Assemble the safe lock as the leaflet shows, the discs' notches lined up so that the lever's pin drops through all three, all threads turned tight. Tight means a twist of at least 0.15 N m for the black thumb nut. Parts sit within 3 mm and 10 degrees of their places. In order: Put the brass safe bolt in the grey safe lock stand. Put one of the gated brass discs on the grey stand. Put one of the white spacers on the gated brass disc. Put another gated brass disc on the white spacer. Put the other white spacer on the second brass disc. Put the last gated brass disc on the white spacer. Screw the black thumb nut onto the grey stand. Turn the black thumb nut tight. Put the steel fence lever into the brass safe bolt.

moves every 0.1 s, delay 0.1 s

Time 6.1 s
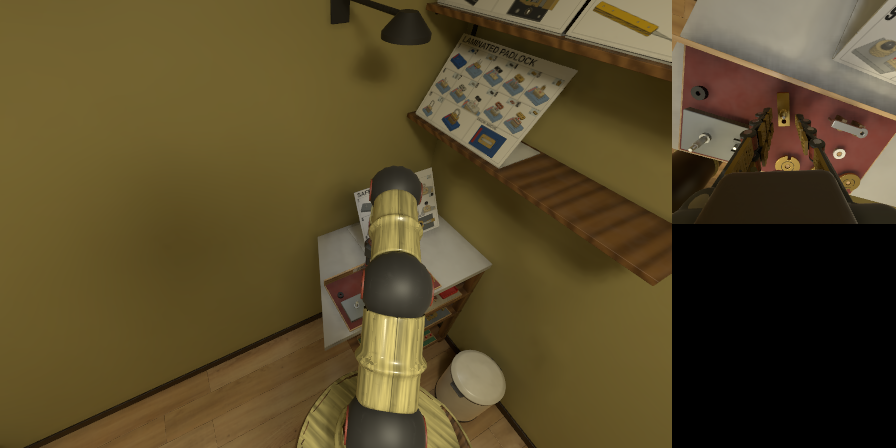C545 R547752437500600500567500574036e539596375

R499516500
R500509499
R500502498
R500499498
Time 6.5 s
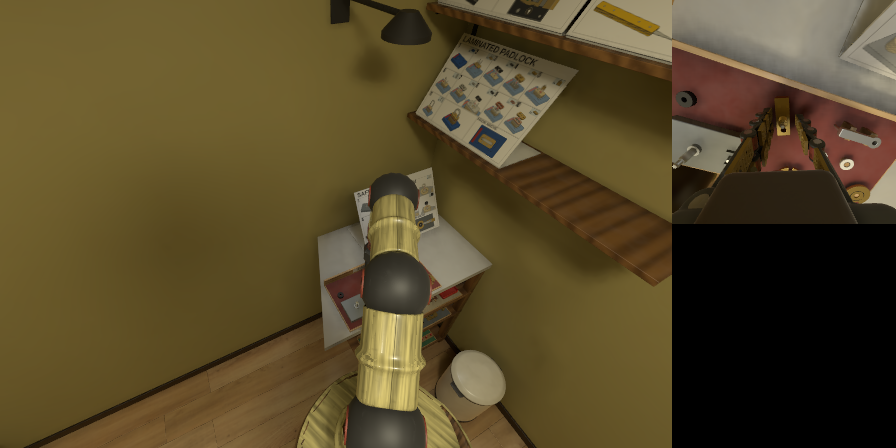C545 R547758437500600500568500573036e539602377

hold
R500498499500500500474
hold
hold
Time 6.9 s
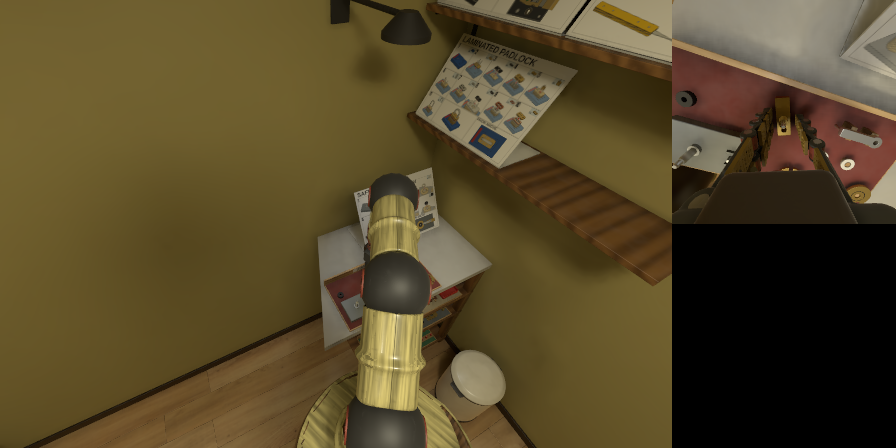C545 R547758437500600500568500573036e539603377

hold
hold
hold
hold
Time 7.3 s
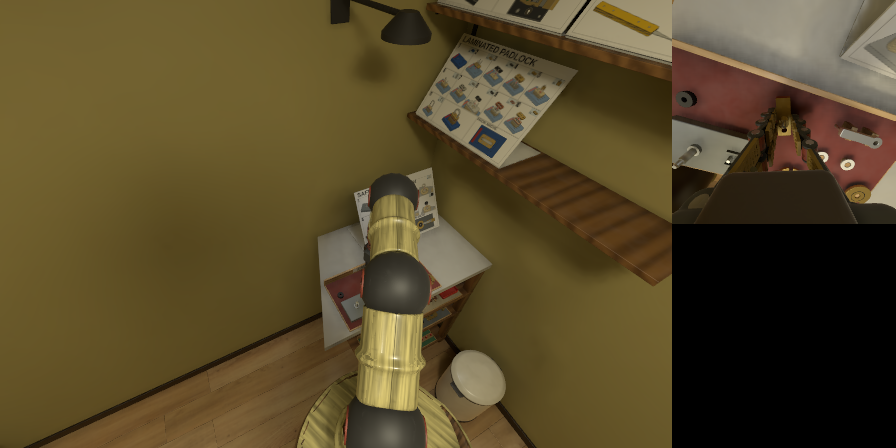C545 R547758437500600500568500573022e539602377

hold
hold
hold
R501493498500503500500
R500487497500509500500
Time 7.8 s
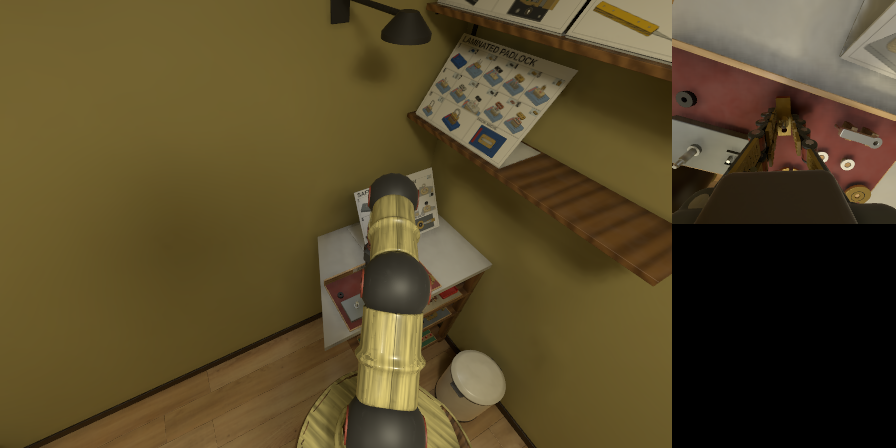C545 R547758437500600500568500573021e539603377

R500482495501519500500
R499481491500529500500
R499483487500534500500
R499486484500536500500
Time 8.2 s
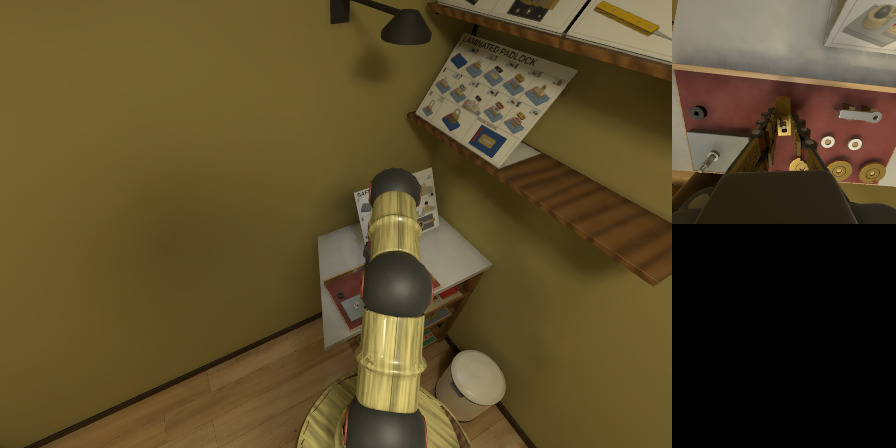C545 R547753435500600500586500552021e539597375

R500490481500536501500
R500493480500535501500
R499495480499535500500
R499496480499535500500
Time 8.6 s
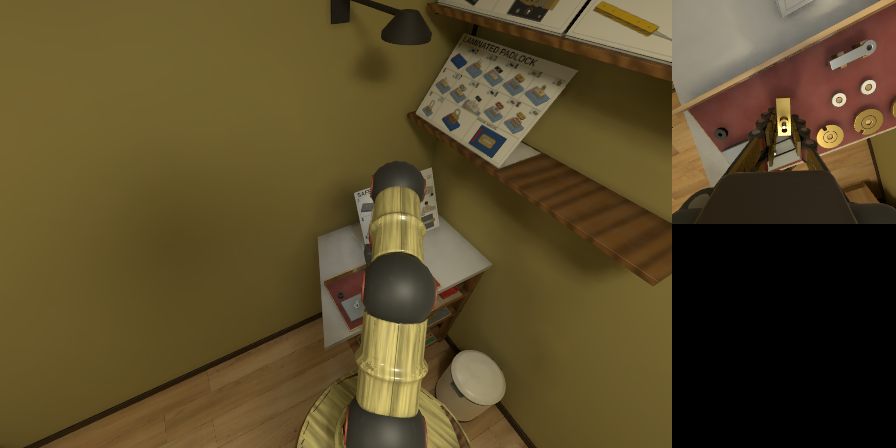C545 R547749428500600501600500500021e539591371

R498498479500535500500
R499498479500536500500
R499497479500536500500
R499498480500534500500
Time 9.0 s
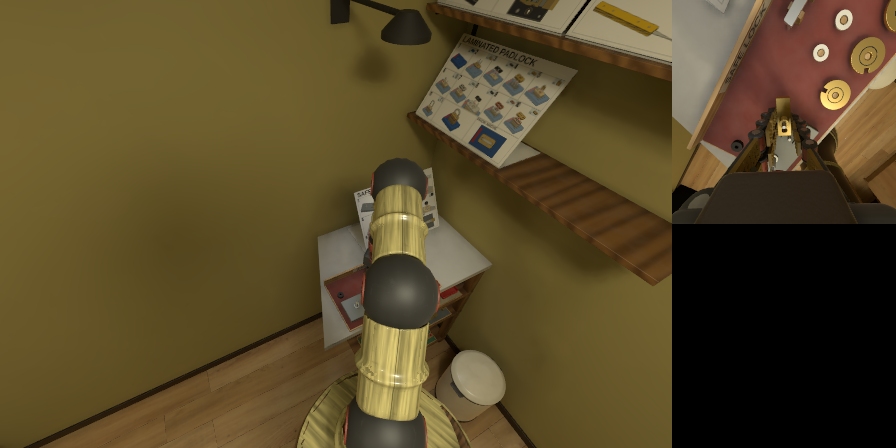C545 R546749419500600500586500448021e539587369

R499499481500531500500
R499499484500526500500
R500499488500518501500
R500499492500511500500
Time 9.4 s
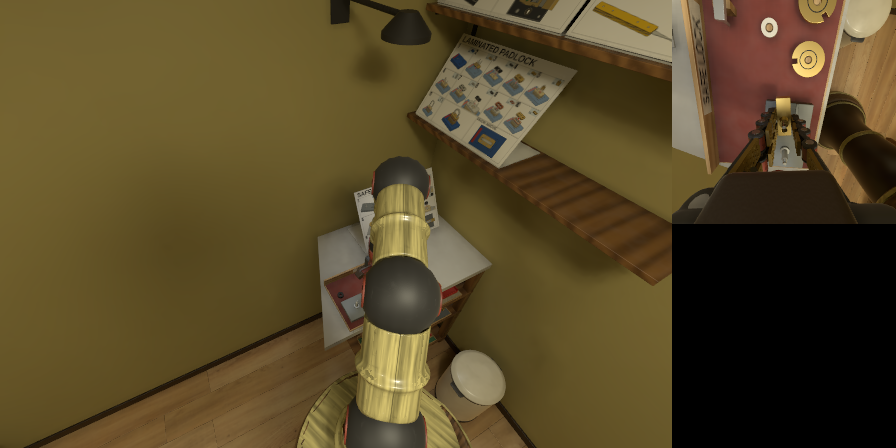C545 R545749412500600500553500415021e539585367

R500500495500505500500
R500500498
R500500499
hold
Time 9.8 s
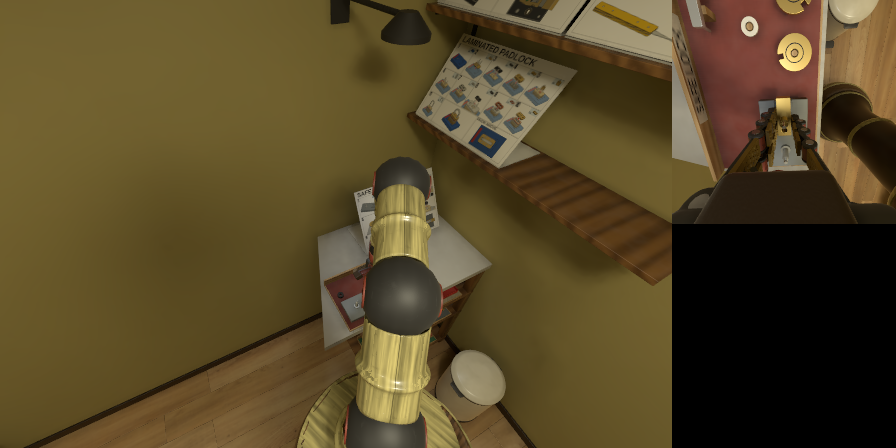C545 R545750410500600500544500410021e539585366

hold
R500498498
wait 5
R500499499
R500501499
